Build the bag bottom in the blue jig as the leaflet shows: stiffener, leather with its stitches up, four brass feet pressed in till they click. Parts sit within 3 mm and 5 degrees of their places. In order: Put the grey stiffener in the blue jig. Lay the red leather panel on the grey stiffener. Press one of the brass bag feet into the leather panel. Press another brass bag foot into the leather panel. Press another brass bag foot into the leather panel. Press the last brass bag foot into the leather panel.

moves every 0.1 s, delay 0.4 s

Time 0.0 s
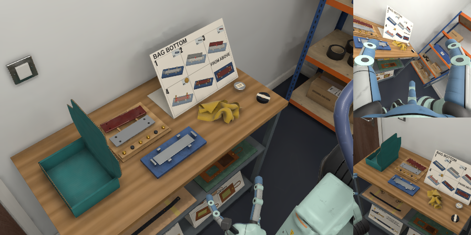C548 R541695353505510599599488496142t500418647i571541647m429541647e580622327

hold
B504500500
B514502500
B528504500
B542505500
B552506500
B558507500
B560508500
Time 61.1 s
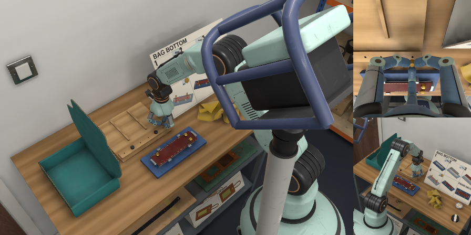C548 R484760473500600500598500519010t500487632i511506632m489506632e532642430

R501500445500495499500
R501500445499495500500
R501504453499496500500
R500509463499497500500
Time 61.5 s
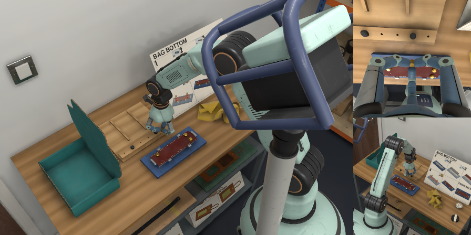C548 R484753455500600500597500525010t500487632i511506632m489506632e536632420

R500513479
R500514492
R500509498
R500503500
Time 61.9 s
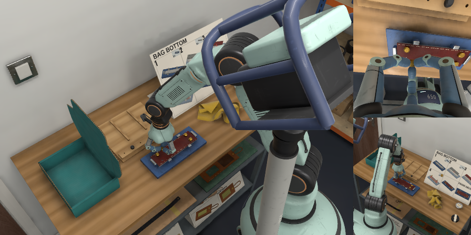C548 R485755433500600500595500532010t500487632i511506632m489506632e537627410

hold
hold
hold
R500505501
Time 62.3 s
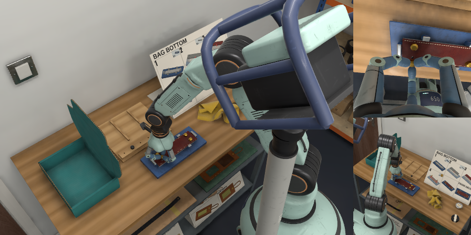C548 R485759430500600500595500532010t500487632i511506632m489506632e534628409

R500509501
R500510501i488492490m512493490
R499508501
R500505500
hold
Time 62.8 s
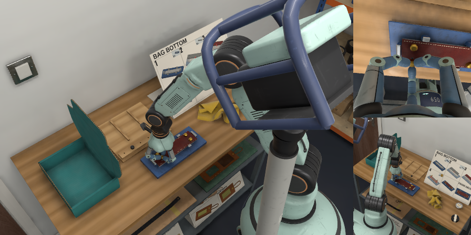C548 R485761430500600500595500532010t500487632i511506632m489506632e533629409

hold
R500503500t500512492i485490487m515491487
R500506500t500512491i484490486m516491486
R500508500
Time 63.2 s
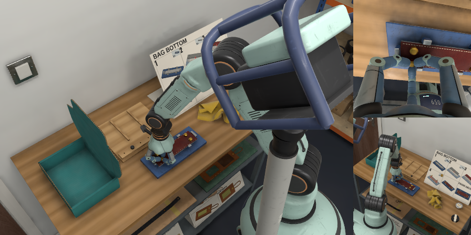C548 R485763430500600500595500532010t500487632i511506632m489506632e531631410

R500510500t500512492
hold
hold
R500505500
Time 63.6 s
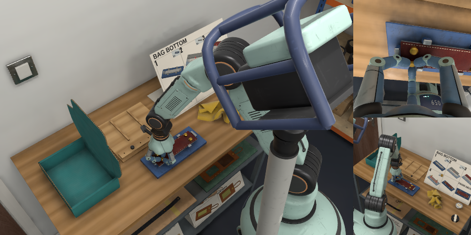C548 R485764430500600500595500532010t500487632i511506632m489506632e531631410

R500502500
R500499500
R500496500
R500496500
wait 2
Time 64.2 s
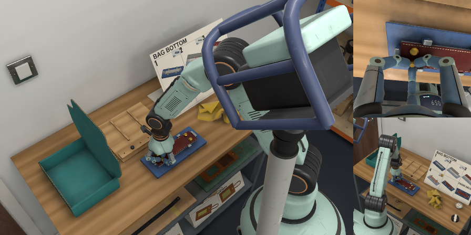C548 R485764430500600500595500532010t500487632i511506632m489507632e531631410

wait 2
R500501500
R500502500t500509493i487493489m513492490
R500502500t500503498i495497497m505497497
R500502500t500499500i501501500m499501500
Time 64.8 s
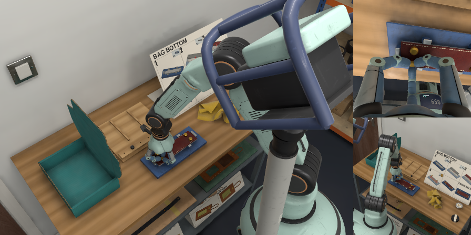C548 R485763430500600500595500532010t500487632i511506632m489507632e532630410

Rt500497500i503502500m497502500
Rt500494500i505503500m495503500
Rt500495500
hold
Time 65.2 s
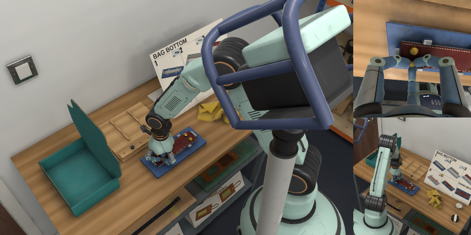C548 R485764430500600500595500532010t500487632i511506632m489507632e531631410

R500499500t500499500
R500494500
R501487500
R503475499
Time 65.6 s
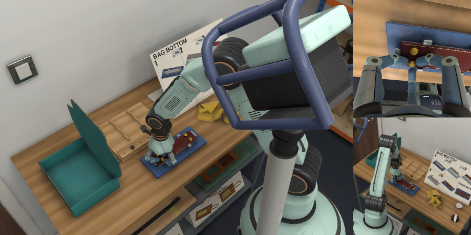C548 R485764430500600500595500532020t500482632i515509632m484509632e531631410

R505466499500499501500t500494500i505503500m495503500
R508469499498496504500t500486503i516509506m484509506
R511477499495493507500t500482510i522513514m478512514
R514482499493491510500t500481514
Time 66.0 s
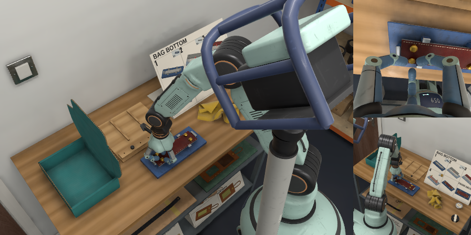C548 R485760430500600500595500532021t500481632i516509632m484510632e533629410

R517482499492490512500t500488510
R518482499492490512500m497502502
R519482498493490512500t500498501
R519482498493490513500
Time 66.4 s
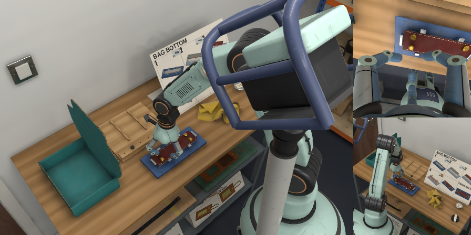C548 R489747429492600495592509539058t500466639i533519642m467519642e544622406

R519482498492489513500t500498500
R517484499493490511500
R514486499494491510500
R510489499496493507500
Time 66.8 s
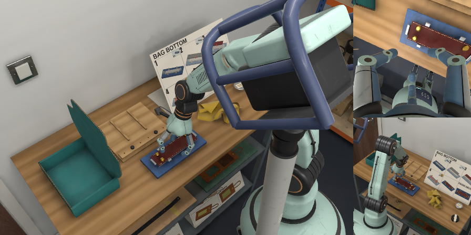C548 R496740428476595482581530550073t500457647i539523646m461522646e556616405

R506493499497496504500
hold
hold
hold
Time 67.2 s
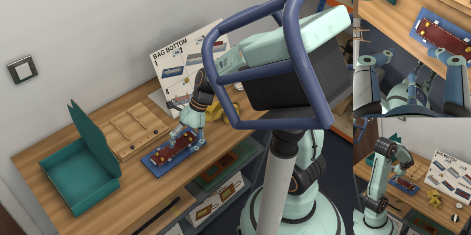C548 R503733427465589470569546556074t500455647i539523646m461523646e564613403

hold
hold
hold
hold
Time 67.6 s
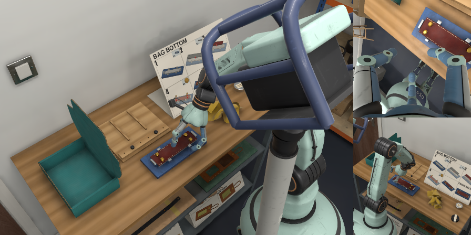C548 R504731427463587467565550557074t500455647i539523646m461523646e565613403

hold
hold
hold
hold
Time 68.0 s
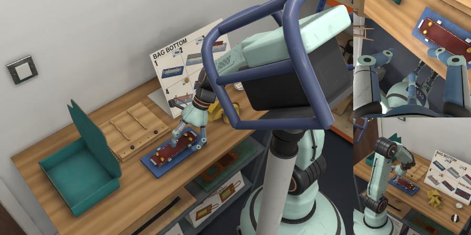C548 R504731427463587467565550557074t500455647i539523646m461523646e565613403

hold
hold
hold
hold
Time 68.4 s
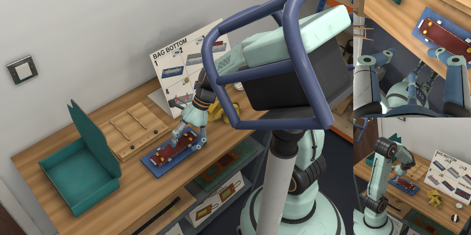C548 R504731427463587467565550557074t500455647i539523646m461523646e565613403

done
